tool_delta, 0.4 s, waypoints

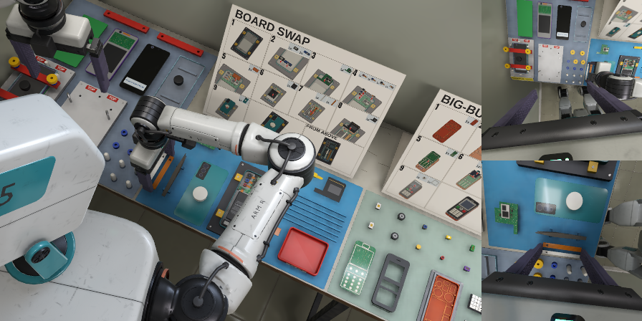R -120 1161 522, 0 100 0, -42 0 -91, 96. L -274 863 578, 0 100 0, 98 0 -20, 128. Base. Camera 2031, 6 90 43, 100 -7 0

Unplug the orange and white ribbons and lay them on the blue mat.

R500500505500500500515 L500500500
